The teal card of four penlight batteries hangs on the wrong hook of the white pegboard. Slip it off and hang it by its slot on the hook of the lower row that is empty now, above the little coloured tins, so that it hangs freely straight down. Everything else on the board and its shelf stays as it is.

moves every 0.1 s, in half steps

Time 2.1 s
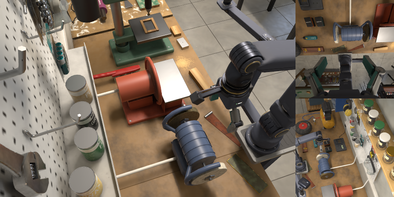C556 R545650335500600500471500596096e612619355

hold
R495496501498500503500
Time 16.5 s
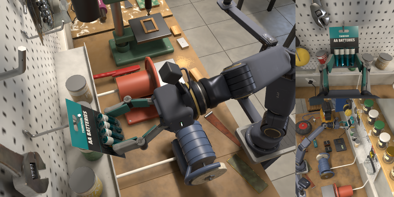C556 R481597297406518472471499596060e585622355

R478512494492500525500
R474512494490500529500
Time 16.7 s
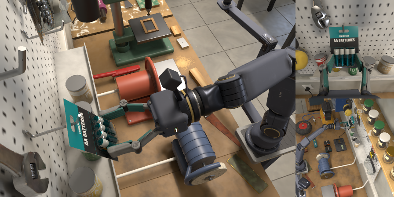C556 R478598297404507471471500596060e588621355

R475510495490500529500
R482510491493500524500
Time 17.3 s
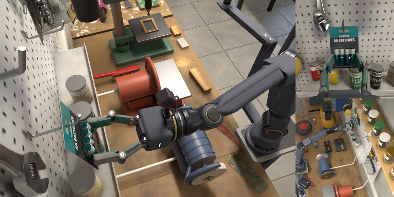C556 R472601295406482472471500596060e587621352

R476508493493500524500
R475506495492500525500
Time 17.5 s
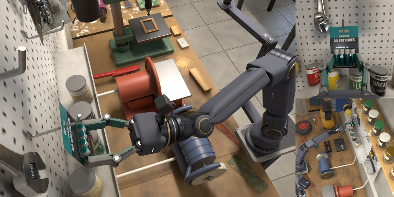C556 R469602294409470472471499596060e580623355

R481504493492498521500
R486504496495498513500
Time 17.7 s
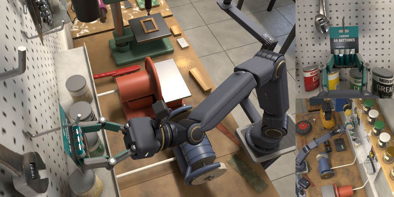C556 R467602293412462473470500596060e574626357

R492502498499500506500
R496502500
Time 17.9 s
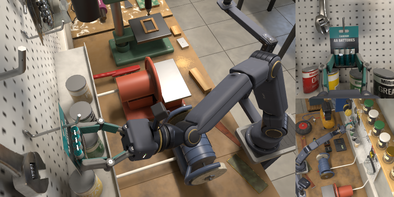C556 R466602293413460473470500595060e572627358

hold
hold
R499502502499500497536
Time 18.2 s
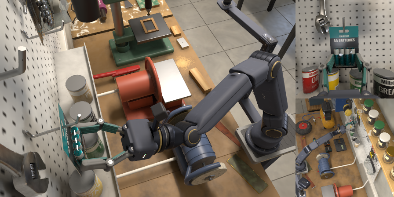C556 R466602293413460473470500595060e571627358

hold
hold
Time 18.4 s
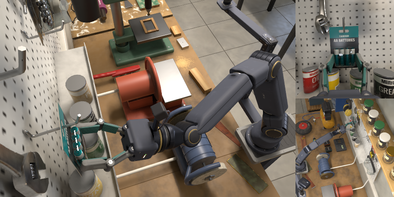C556 R466602292412460472470500595061e572627358

hold
hold
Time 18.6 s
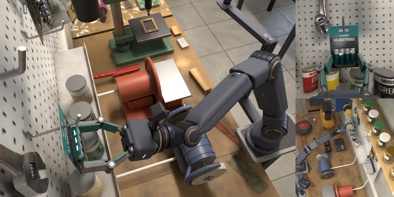C556 R466603293412461473470500595072e572627358

hold
hold
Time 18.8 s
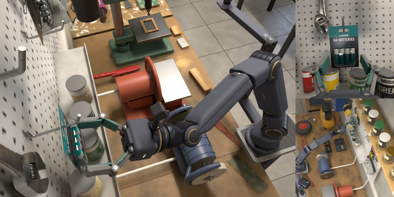C556 R466603293412461473470500595084e572627358

hold
hold
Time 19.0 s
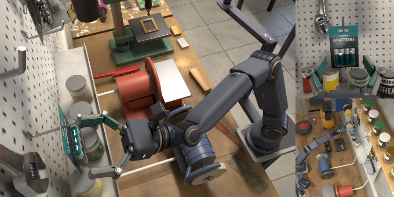C556 R466603293412461473470500595096e572627358

hold
R502500501
R510498503
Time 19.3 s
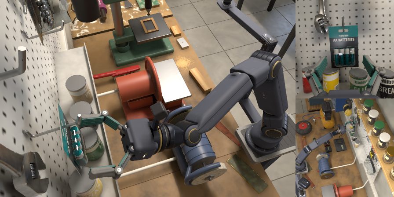C556 R466603293412461473470500595096e572627358

R522498506
R539498512
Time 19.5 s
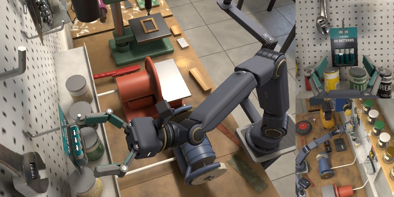C556 R469603294412461473470500595096e575626358

R559500519
R575504522
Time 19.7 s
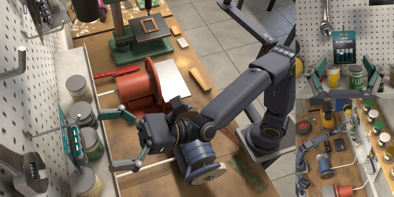C556 R477603296412461473470500595096e583623358

R574514521
R552516515e598488433
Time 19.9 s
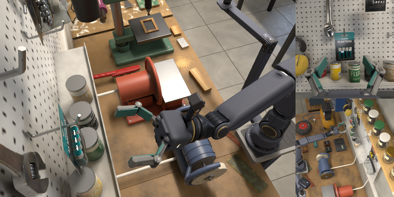C556 R484605298412461473470500595096e597620351

R532514510e553498466
R528508507500500500500e531500495
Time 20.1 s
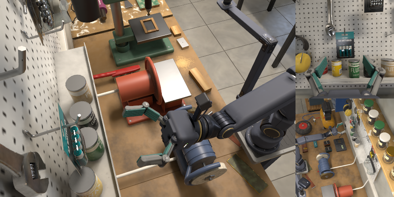C556 R487606299412461472470500595096e603619347

R524508510e525500505
R522508506e521500508
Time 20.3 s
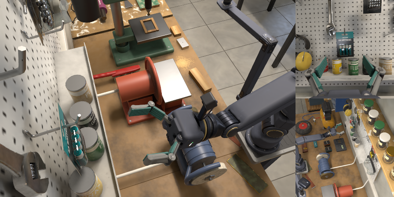C556 R490606300412461472470500595096e606619347

R516510508e515500506
R511508504e510500503
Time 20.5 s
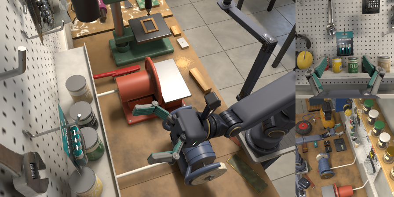C556 R492607301412461473470500595096e608619348

hold
hold
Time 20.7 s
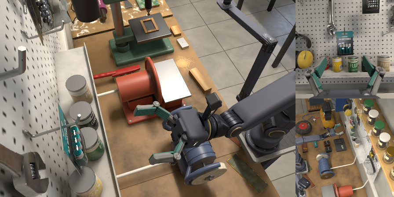C556 R492608301412461473470500595096e609619348

hold
hold
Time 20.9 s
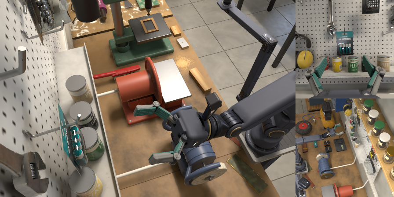C556 R492608301412461473470500596096e609619348

hold
hold
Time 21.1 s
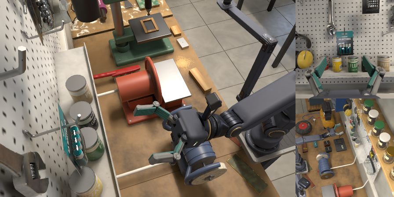C556 R492608301412461473470500596096e609619348

hold
hold
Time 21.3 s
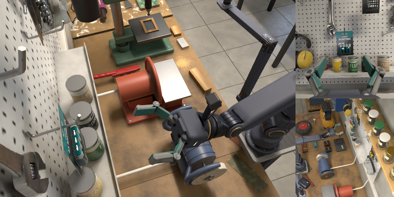C556 R492608301412461473470500596096e609619348

done
